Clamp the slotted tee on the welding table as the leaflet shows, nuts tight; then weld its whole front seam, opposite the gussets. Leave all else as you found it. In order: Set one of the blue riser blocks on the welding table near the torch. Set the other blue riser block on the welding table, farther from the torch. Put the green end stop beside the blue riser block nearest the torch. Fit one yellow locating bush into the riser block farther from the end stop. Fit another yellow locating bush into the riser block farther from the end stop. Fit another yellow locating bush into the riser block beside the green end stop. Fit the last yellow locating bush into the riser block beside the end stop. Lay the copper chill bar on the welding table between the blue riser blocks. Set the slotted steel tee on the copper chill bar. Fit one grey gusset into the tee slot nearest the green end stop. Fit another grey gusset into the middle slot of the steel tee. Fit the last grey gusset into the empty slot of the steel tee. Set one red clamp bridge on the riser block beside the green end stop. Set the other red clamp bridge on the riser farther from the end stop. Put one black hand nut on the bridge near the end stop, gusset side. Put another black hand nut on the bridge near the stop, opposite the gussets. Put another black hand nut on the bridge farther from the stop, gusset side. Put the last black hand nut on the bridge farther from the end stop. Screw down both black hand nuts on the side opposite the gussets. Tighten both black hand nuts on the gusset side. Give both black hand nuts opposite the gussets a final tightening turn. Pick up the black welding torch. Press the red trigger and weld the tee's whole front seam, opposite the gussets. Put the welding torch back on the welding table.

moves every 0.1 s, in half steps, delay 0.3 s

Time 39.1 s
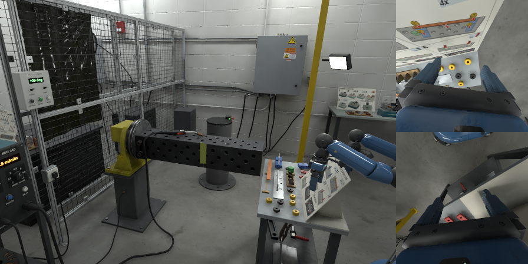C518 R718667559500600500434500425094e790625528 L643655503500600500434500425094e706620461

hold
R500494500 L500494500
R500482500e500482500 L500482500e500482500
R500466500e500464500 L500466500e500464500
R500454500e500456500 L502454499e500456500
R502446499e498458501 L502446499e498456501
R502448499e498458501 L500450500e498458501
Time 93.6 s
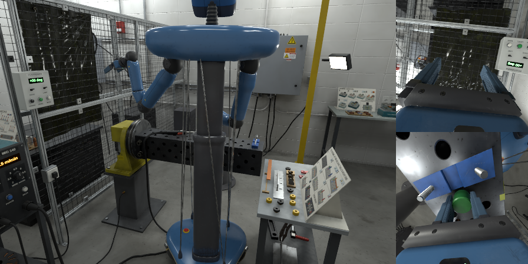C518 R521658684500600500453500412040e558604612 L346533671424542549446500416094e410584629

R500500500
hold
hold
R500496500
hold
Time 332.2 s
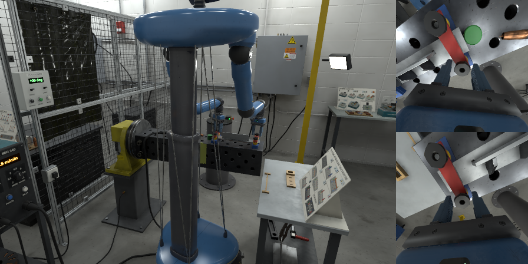C518 R608646667499600500412499547047e569582597 L536646691500600500436500577047e477588637

R499500499500390500500 L500500500500392500500
R500498500500390500500 L499500499500392500500
R500498500500390500500 L500498500500392500500
R500500500499390499500 L500498500500392500500
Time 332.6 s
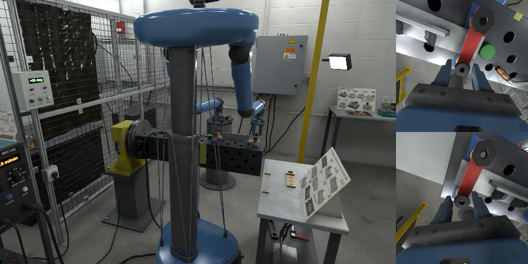C518 R608646667500600500403500476047e569582597 L536647691500600500401500515047e477588637

R500500500500390500500 L500500500500392500500
R500498500500398500500 L499500499500400500500
R501498499500438500500 L499500499500438500500
R499500499500478500500 L500500500500478500500
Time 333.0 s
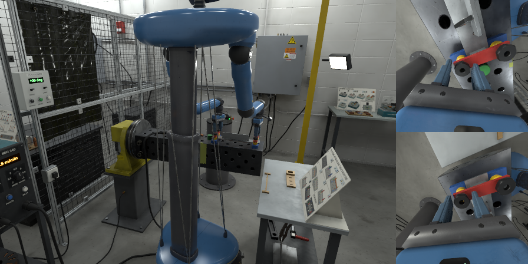C518 R608646667500600499453499412047e569582598 L536646691500600500422500438047e477588637

hold
R500500500
R500500500500500500460 L500498500500500500460
R500500500500500500460 L500498500500500500460
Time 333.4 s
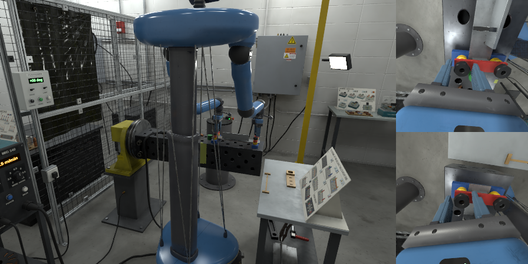C518 R608646667500600499500499400047e569582598 L536647691500600499460500408047e477588637

R500498500500500500460 L500498500500500500460
R500498500
R500500500500500500460 L500500500503500500465
R499500499500500500490
R499500499500508500490 L500500500500508500500
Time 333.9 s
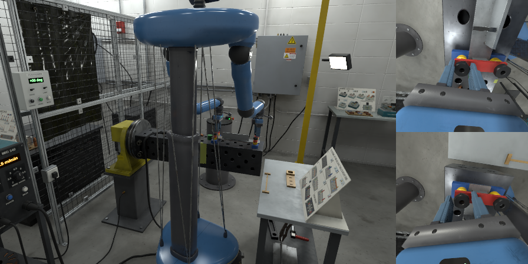C518 R608646667500600499500499400037e569582598 L536646690500600499460499408035e477588637

R499500499500548500490 L500500500500546500500
R499500499500588500500 L500500500500586500500
R499500499500606500500 L500500500500606500500
R500500500500610500500 L500500500500608500500
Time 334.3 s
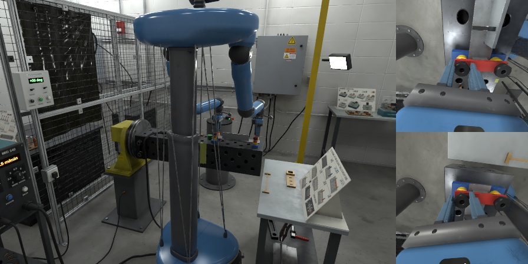C518 R608646667500600499498499400035e569582598 L536646690500600500458500409034e477588637

R500500500500610500500 L500500500500608500500
R500500500500610500500 L500500500500608500500
R500500500500610500500 L500500500500608500500
R500500500500610500500 L500500500500608500500
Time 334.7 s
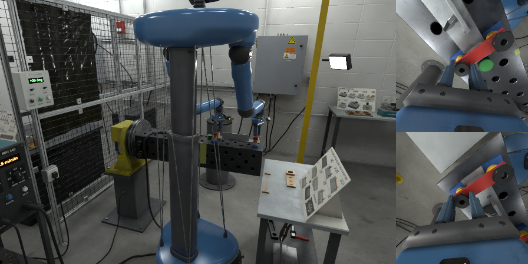C518 R608646667500600500424499435035e569582598 L536647690500600500405500470034e477588637

R500500500500610500500 L500500500500608500500
R500500500500610500500 L500500500500608500500
R500500500500610500500 L500500500500608500500
R500500500500610500500 L501500499500608500500
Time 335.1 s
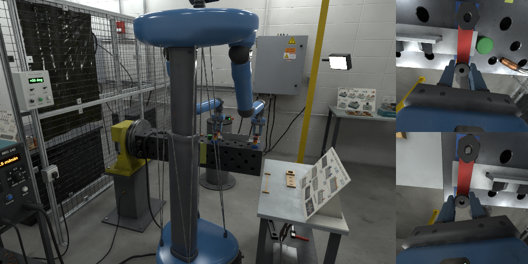C518 R608646667499600500401499513035e569582597 L536647690500600500413500549034e477588637

R501500499500610500500 L501500499500608500500
R501500499500608500500 L501500499500608500500
R501500499500610500500 L501500499500610500500
R501500499500610500500 L501500499500610500500
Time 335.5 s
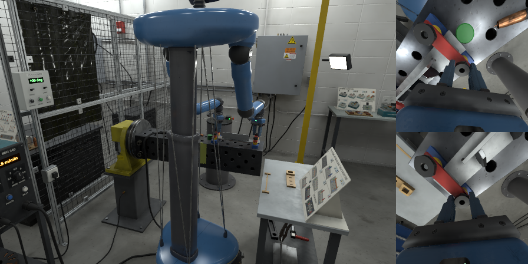C518 R607646667500600500443499582035e569582597 L536647690500600500477500597034e477588637

R501500499500610500500 L501500499500608500500
R501500499500610500500 L501500499500608500500
R501500499500610500500 L501500499500608500500
R501500499500610500500 L501500499500608500500
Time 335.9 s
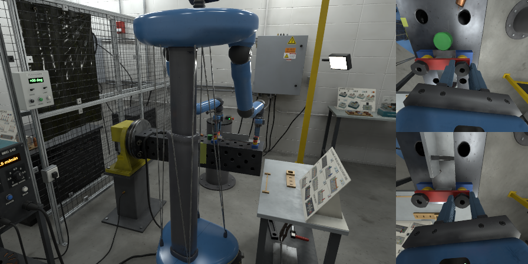C518 R607646667500600501512499599035e569582597 L536647691500600500547500588034e477588637

R501500499500610500500 L501500499500608500500
R501500499500610500500 L501500499500608500500
R501500499500610500500 L501500499500608500500
R501500499500602500512 L501500499500602500513
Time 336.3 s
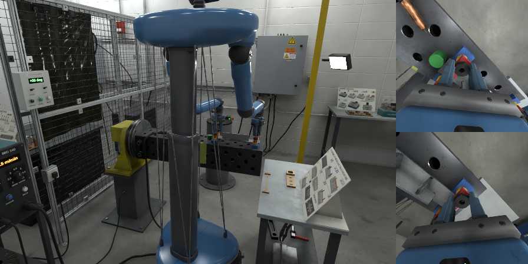C518 R608647667500600500588499548035e569582597 L536647691500600500599500515034e477588637

R500500497500564500500 L501500499500562500500
L501500499500522500500
hold
R500500500500492500500 L500498500500492500500
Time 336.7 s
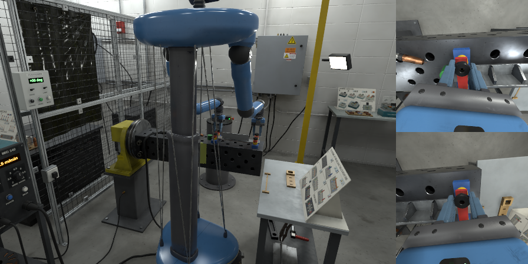C518 R608647667501600500597499474035e569582597 L536647691500600500582500443035e477588637

R500500500500454500500 L499500501500454500500
R499498501500412500500 L499500501500412500500
R499498501500394500500 L499500499500394500500
R500500500500390500500 L499498499500392500500
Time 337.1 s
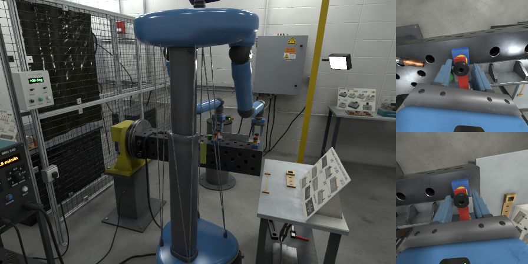C518 R608647667500600500597500477047e569582597 L537647690500600500584500446047e477588637

R501500499500390500500 L500500500500392500500
R500500500500390500500 L500500500501392501500
R500498500500390500500 L500498500501392501500
R500498500500390500500 L500498500500392500500
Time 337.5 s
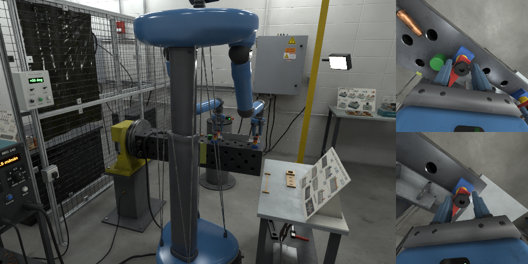C518 R608647667501600500585499553047e569582597 L536647690500600500598500521047e477588637

R500500500500392500500 L500500500500394500500
R499500499500390500500 L499500499500392500500
R500500500500390500500 L500500500500392500500
R500500500500390500500 L500500500500392500500
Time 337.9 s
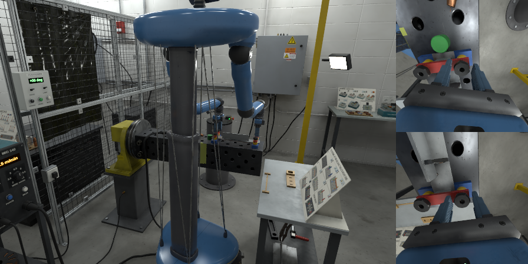C518 R608647667500600501527499596047e569582597 L536647691500600500560500580047e477588637

R500498500500390500500 L500500500500392500500
R500498500500390500500 L499498499500392500500
R500500500500390500500 L499498499500392500500
R499500499499392499500 L500500500500392500500
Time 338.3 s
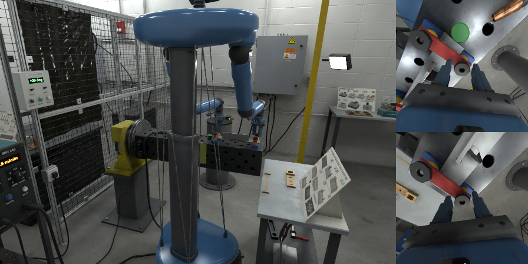C518 R608647667500600501438499579047e569582597 L536647691500600500472500596047e477588637

R499498499499390499500 L500500500500392500500
R500500500500390500500 L500500500500392500500
R500500500500390500500 L500500500500392500500
R500500500500390500500 L500500500500390500500
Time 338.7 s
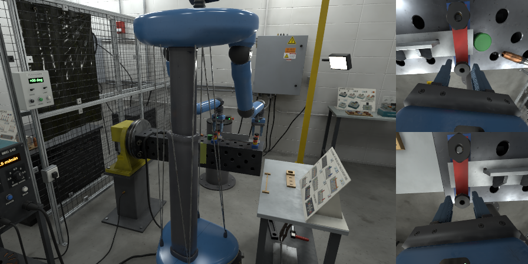C518 R608647667500600500400500508047e569582597 L536647690500600500411500545047e477588637

R500498500500390500500 L500498500500390500500
R500498500500390500500 L500498500500392500500
R500500500500390500500 L500500500500392500500
R499500499500398500500 L500500500500400500500
